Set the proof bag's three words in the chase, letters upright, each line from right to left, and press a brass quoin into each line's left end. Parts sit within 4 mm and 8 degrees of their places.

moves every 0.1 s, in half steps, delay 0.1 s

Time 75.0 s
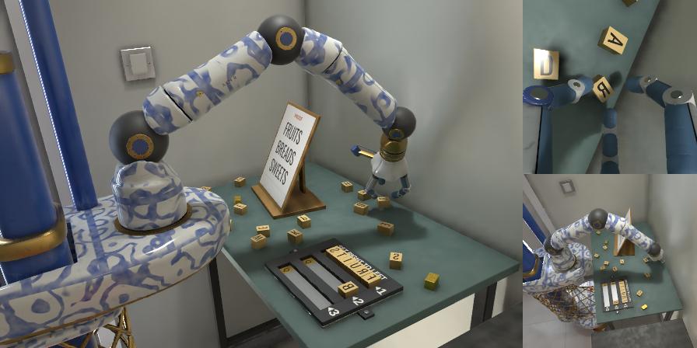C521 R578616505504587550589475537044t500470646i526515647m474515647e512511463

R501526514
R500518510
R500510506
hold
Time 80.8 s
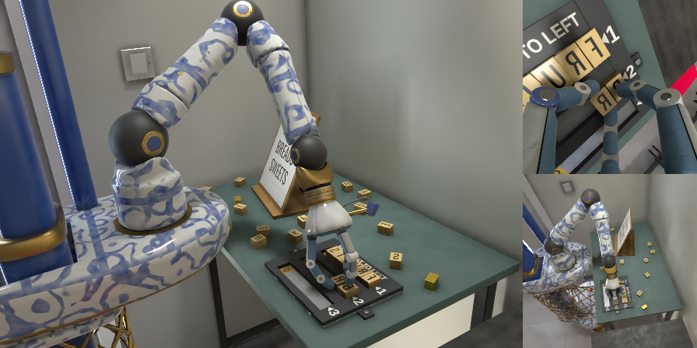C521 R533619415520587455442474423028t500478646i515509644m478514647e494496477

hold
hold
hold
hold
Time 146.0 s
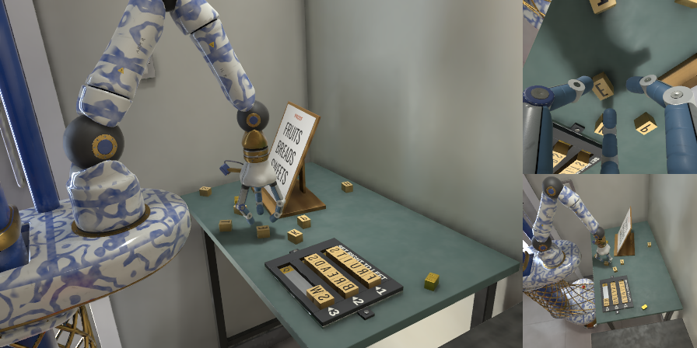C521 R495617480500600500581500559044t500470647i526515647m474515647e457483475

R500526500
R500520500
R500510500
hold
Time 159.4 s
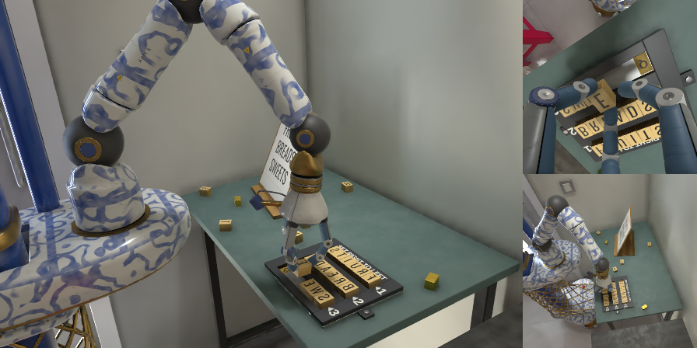C521 R514612424487599495553511584029t500475647i517510644m480513646e474488449

hold
R500512502496506498500
R502524502494510498500
R502528502
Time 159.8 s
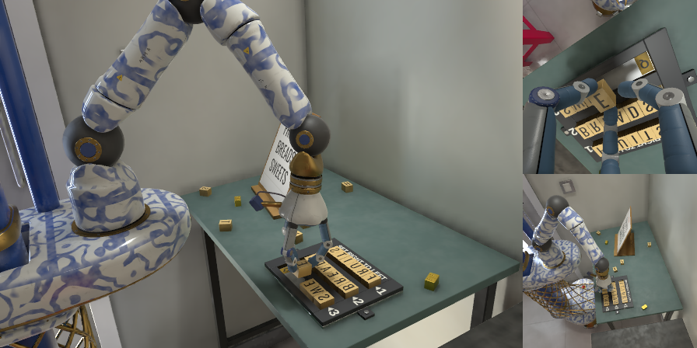C521 R514614424488599493556512582029t500475647i517510644m480513646e476489450

R502522502
R502512502500500498500
R502506502502500496500
R498504498504500490500
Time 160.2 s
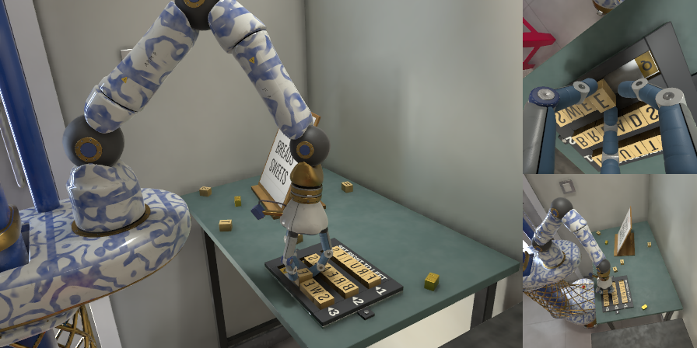C521 R514618424489599492557513581029t500475647i517510644m480513646e477491450

R496506494507500484500
R496508496509500482500
R496508496509500486500
hold
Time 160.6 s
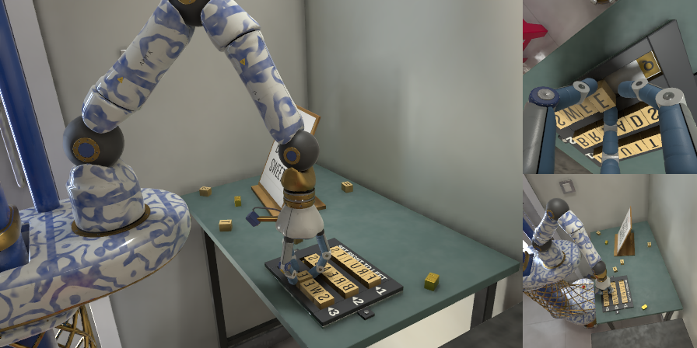C521 R514620424499600498558502581029t500475647i517510644m480513646e475488443

hold
hold
hold
Rt500504498m502495499
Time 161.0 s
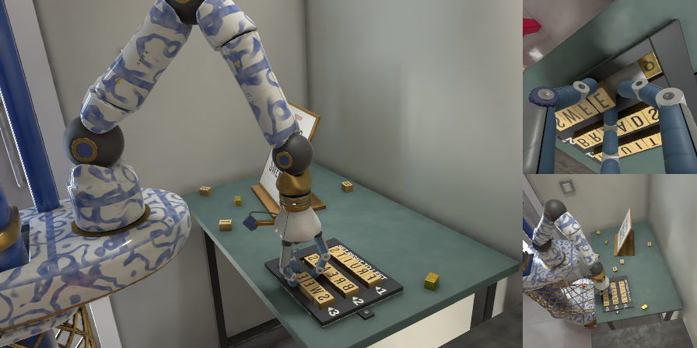C521 R514620424501600499558501581029t500475647i517510644m480513646e475488442

Rt500501500m501498500
Rt500499500m499500500
Rt500499500i501501500m499501499
Rt500498500i502501500m499501499
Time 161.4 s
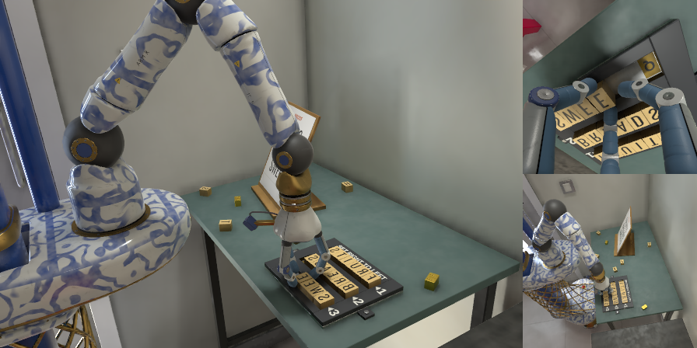C521 R514620424501600499558501581031t500474647i517510644m479513647e475488442

Rt500498500i503502500m498501500
Rt500496500i504502500m496502500
Ri505503501
Ri505503501m497501500
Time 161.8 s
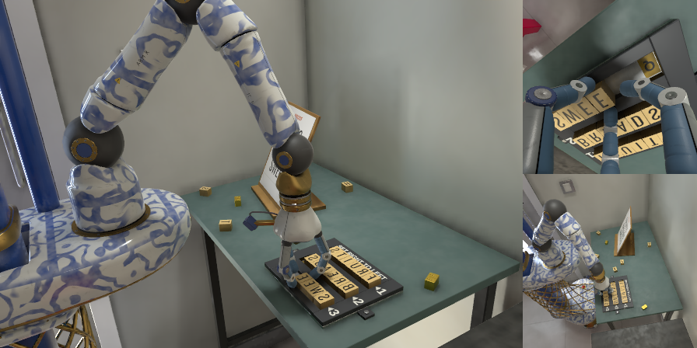C521 R514620424501600499558501581036t500471647i519511644m477515646e475488442

Ri504502501
Ri503502501
R500494500
R500486500i502501501
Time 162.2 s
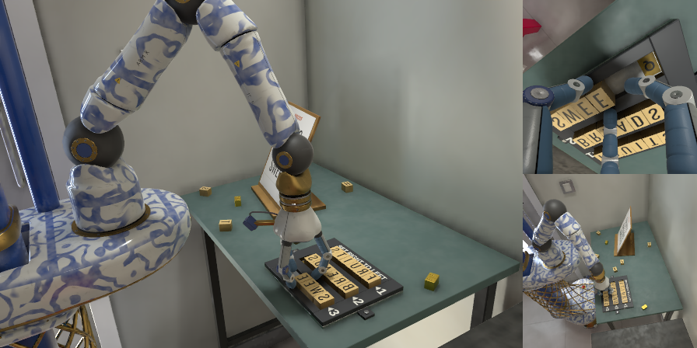C521 R514620424501600499558501581043t500469647i525514646m474516646e475488442

R498478504500502500500t500501500
R491472514500504500500
R481466531500506500500
R468464551500510500500
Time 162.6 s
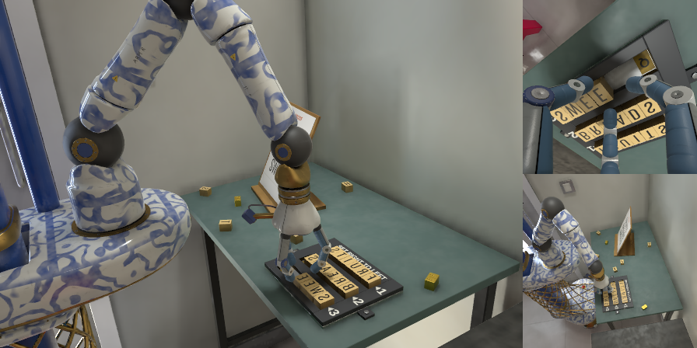C521 R512615425501600499560500580044t500470647i526515646m474516646e470484445

R455470574500516500500e450468550
R444478589500520500500e445470556
R437486599502520502500e446474552
R435490601502522502500
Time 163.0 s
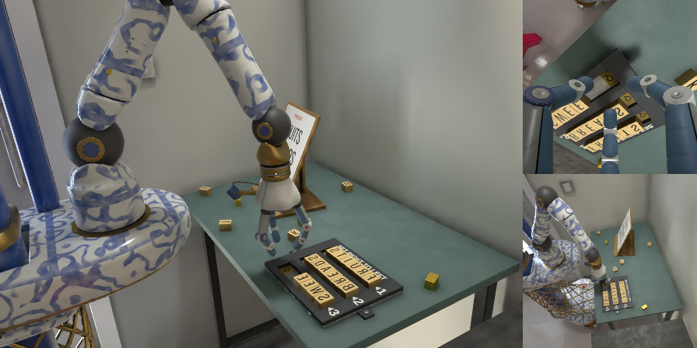C521 R504610439501600499568500574044t500470647i526515646m474516646e461478453

R437496601502522502500
R437498603502522500500
R437502603502522500500
R435506601502522502500
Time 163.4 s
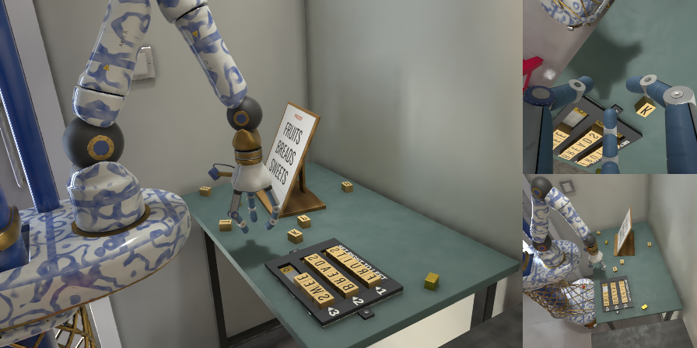C521 R488608464501600499580500560044t500470647i526515646m474516646e447474465

R437512599502520502500
R439516595502520502500
R450518580502518502500
R463516562502514500500
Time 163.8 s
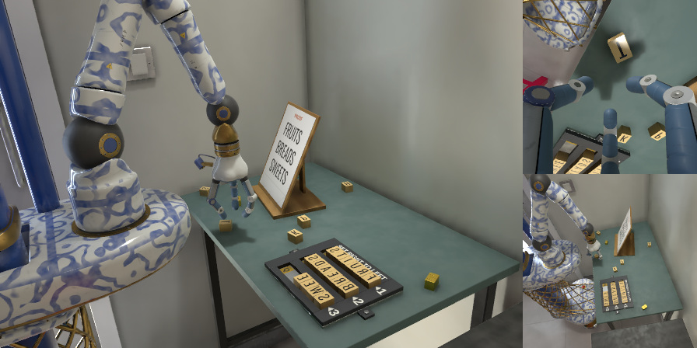C521 R477611482500600499587500549044t500470647i526515646m474516646e442475473

R478512539502508500500
R487508519
R496504506
hold
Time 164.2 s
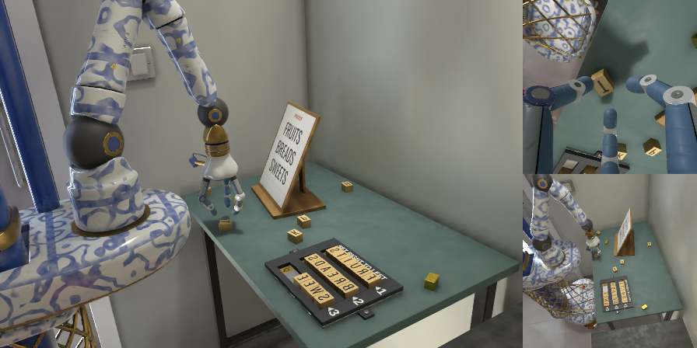C521 R471614491500600500590500543044t500470647i526515646m474516646e440477479

R502500500
hold
hold
hold
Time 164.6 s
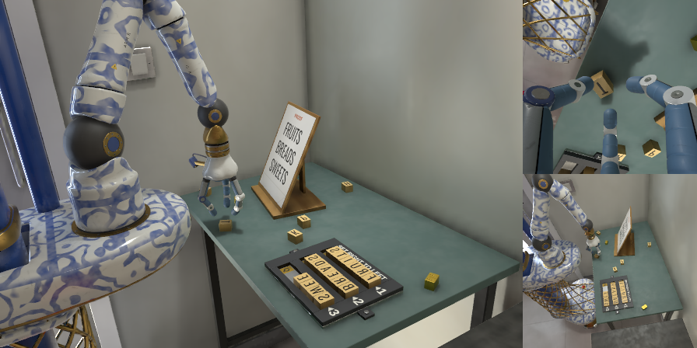C521 R471614491500600500590500543044t500470647i526515646m474516646e440477479

R500508500
R498518500500498500500
R498528500500496500500
R500530498
R500526498
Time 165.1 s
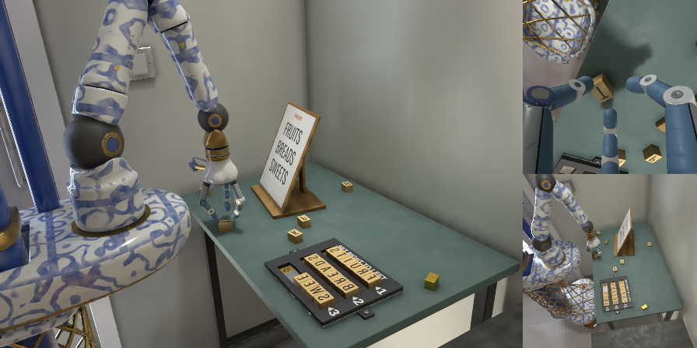C521 R470618491500600500590500544044t500470647i526515646m474516646e445480481

R500520500
hold
R500502500
hold
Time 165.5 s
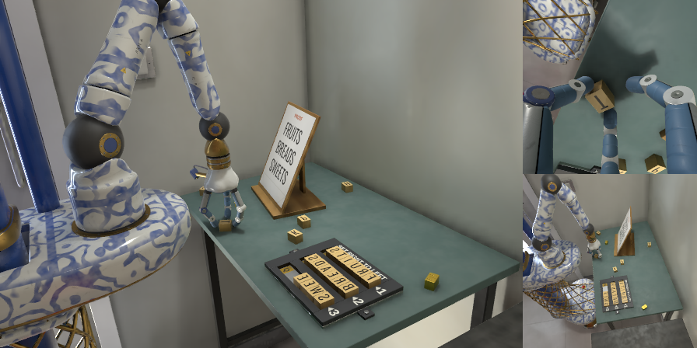C521 R471622491500600500590500544044t500470647i526515646m474516646e448481482

hold
Rt500504499i498499500m502498500
Rt500506499i496498500m507496500
Rt500506500m504497500
Rt500504500i496498500m504497500
Rt500499500i496498500m499500500
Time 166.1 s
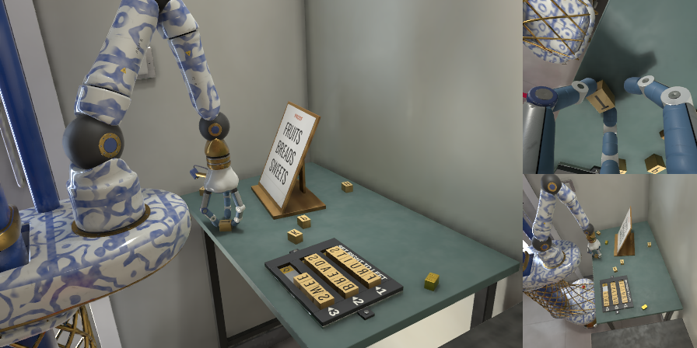C521 R471622491500600500590500544035t500475647i523513646m478514647e448481482

Ri496498500
Rt500503499i499499499m503498499
Rt500507498i496498498m507495497
Ri497498498
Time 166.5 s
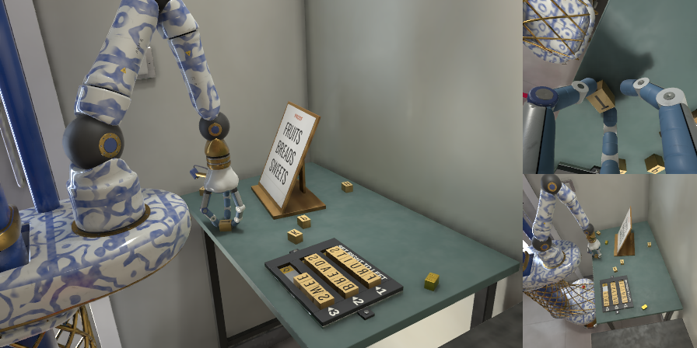C521 R471622491500600500590500544032t500476646i519511646m478514647e448481482

R500492500
R500482500
R500470498
R502460496500498500500m504494498
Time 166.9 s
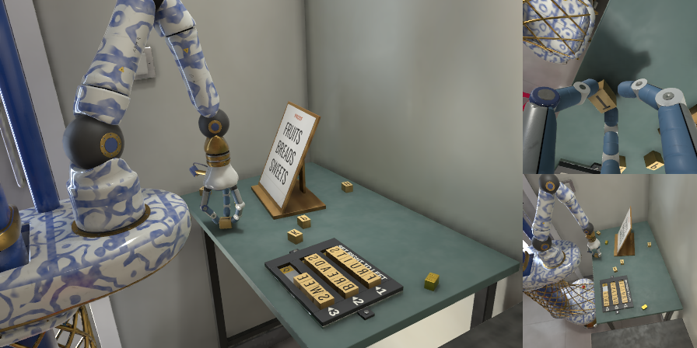C521 R471618491500600500590500544029t500477646i516510644m479514646e444479480

R509456486500496502500
R519458471498492502500e477478471
R536466448498488504500e495484468
R547474426498482504500e516490463
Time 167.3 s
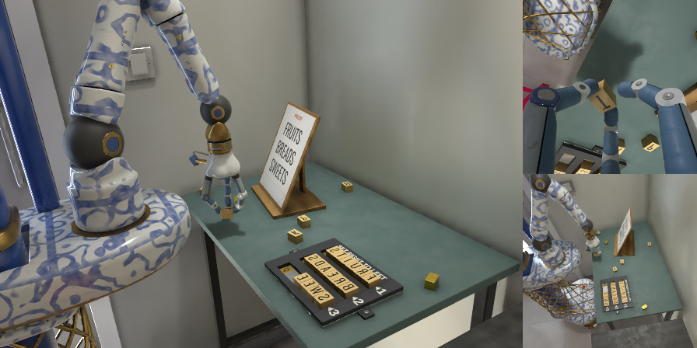C521 R475610485499600500587501550029t500477646i516510644m479514646e440475474

R558482411498478506500
R565488403498476506500
R567494399496476506500
R567498397496474506500
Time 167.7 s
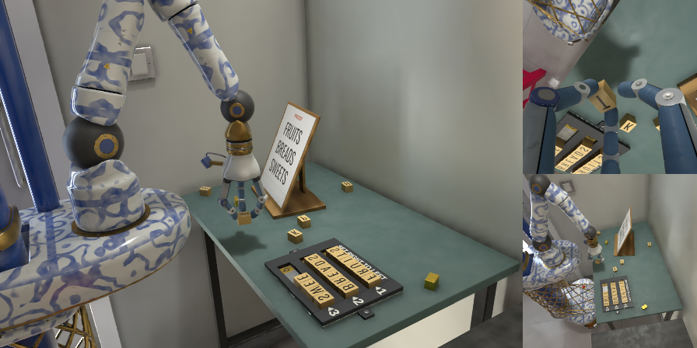C521 R486607468495600499579505562029t500477646i516510644m479514646e446474467

R567502397498474506500
R567506399498476506500
R565512401498476506500
R560518407498476506500e563536473
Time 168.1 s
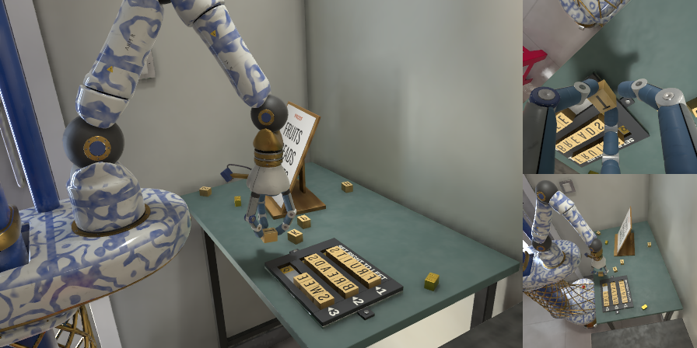C521 R502608443490599496564510577029t500477646i516510644m479514646e462480458

R552520420498480504500e555534477
R539520440498486502500e543530480
R524514465500490500500e529520485
R513510483
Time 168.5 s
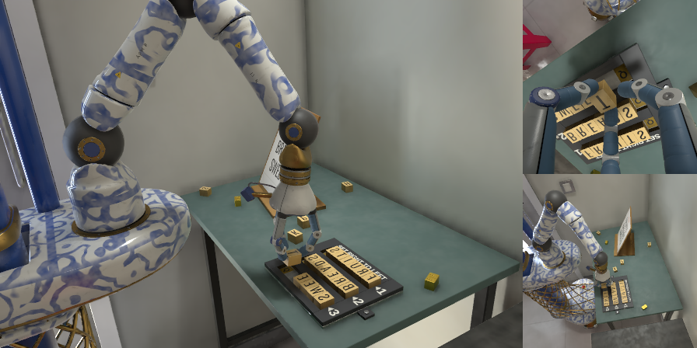C521 R510612430487599495554511583029t500477646i516510644m479514646e472486453

hold
R500502500498500500500m503493498
hold
hold
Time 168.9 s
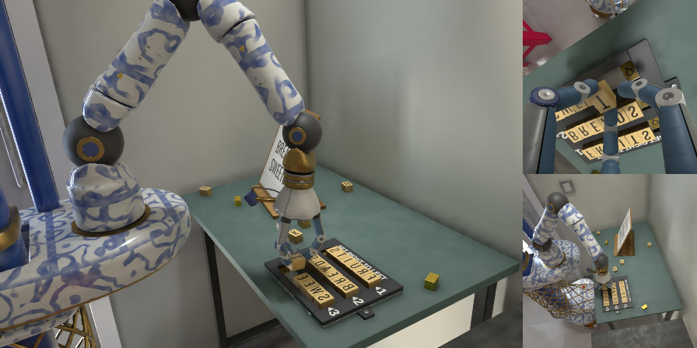C521 R511613429488599494553512584029t500476646i516510644m479513646e472487454

R500512500500502498500
R500526498
R500528498
R500522500500500498500
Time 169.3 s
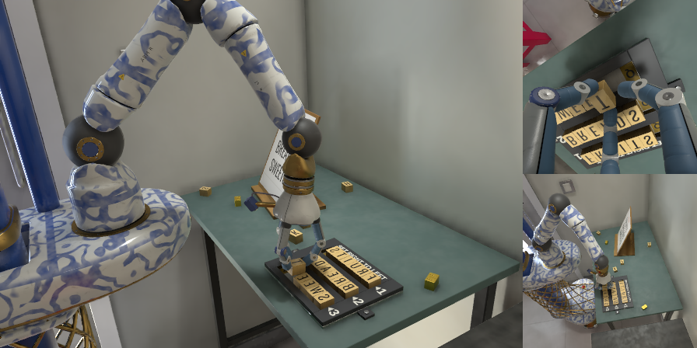C521 R511617429488599494554511583029t500476646i516510644m478513646e475489453

R502512502
R504506502502500496500
R500506498504500490500
R496508496509500484500
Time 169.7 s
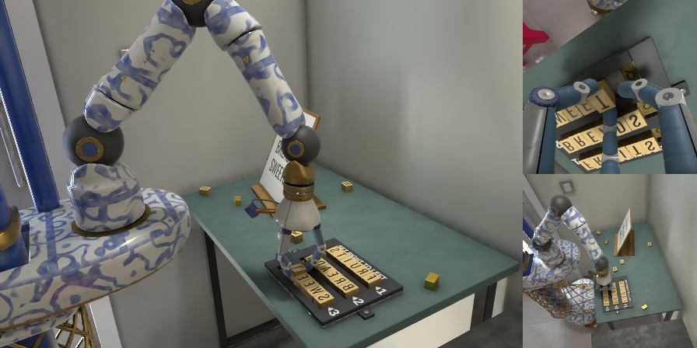C521 R511619429491599495554509584029t500476646i516510644m478513646e476489452

R496508496509500484500i501500501m504496499
R496506496507500486500
hold
R500500498m504495498
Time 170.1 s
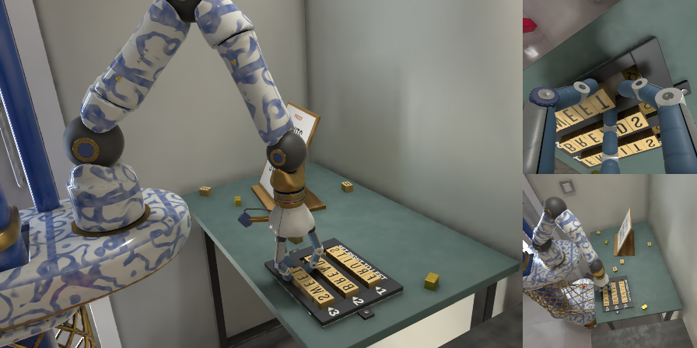C521 R511620428501600500555499584030t500476646i517510645m478513647e473487445

hold
R500500500
Rt500503499m503496499
Rt500501500m501499500
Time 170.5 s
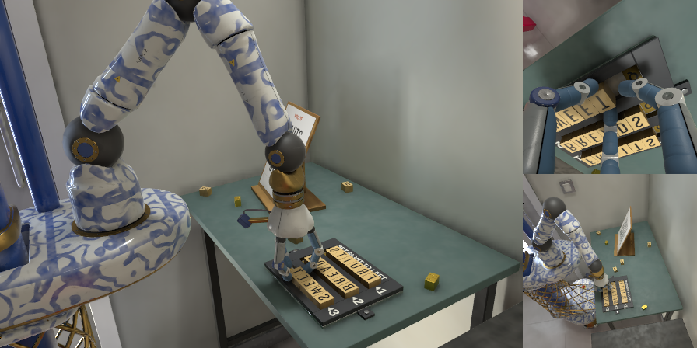C521 R511620428501600500555499584030t500476646i517510645m478513647e473487445

Rt500499500m499500500
Rt500499500i501501500m499501500
Rt500498500i502501500m498501500
Rt500498500i503502500m498501500
Rt500496500i504502500m496502500
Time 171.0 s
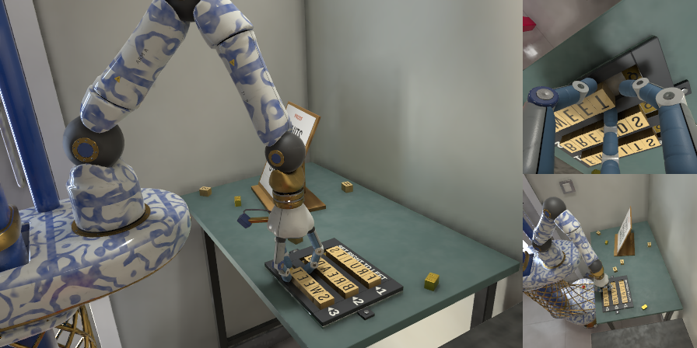C521 R511620428501600500555499584034t500474647i519510645m477515647e473487445

Ri505503501m498501500
Ri505503501
Rt500499500
R500498500i503502501m500499500
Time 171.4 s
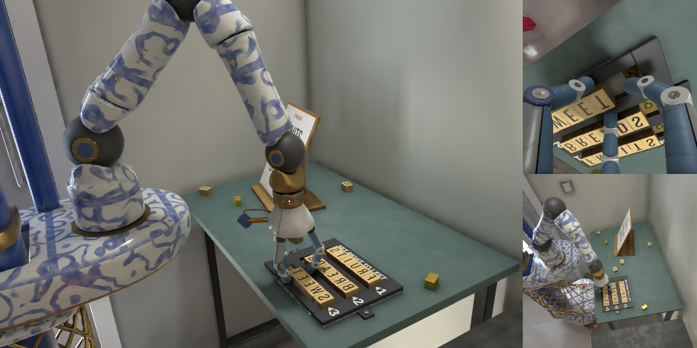C521 R511620428501600500555499584042t500471647i524514646m474516647e474487445

R500494500
R500486502
R496478506500498500500
R491470514502496500500
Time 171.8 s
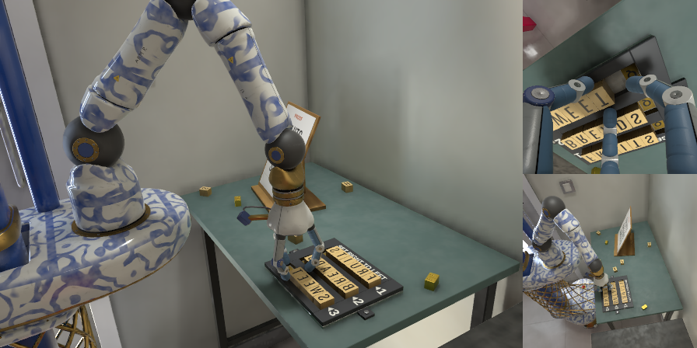C521 R510618429501600500554499584044t500470647i526515647m474515647e471485445

R480466535502490500500
R469464561502482498500
R458468588502474498500
R447474608504470498500
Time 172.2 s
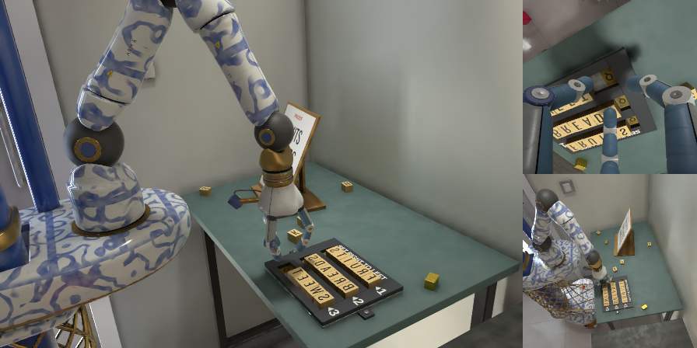C521 R504610441502600502544497590044t500470647i526515647m474515647e462478450

R440482617504468498500
R438486619504466498500
R438490621504466498500
R438492621504466498500
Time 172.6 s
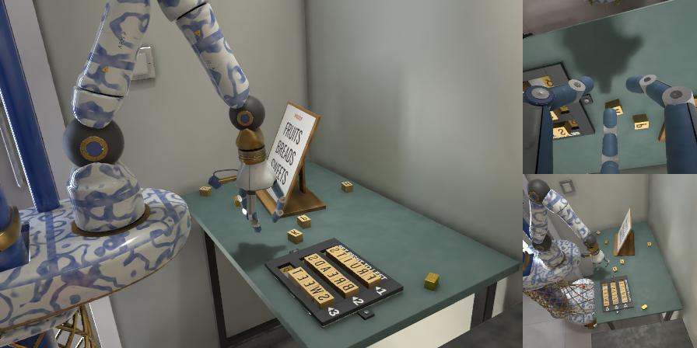C521 R491607466504600505520495598044t500470647i526515647m474515647e450473457

R438494621504466496500
R440496621504464496500
R438500623504464496500e470502545
R438502623504466496500e472506551
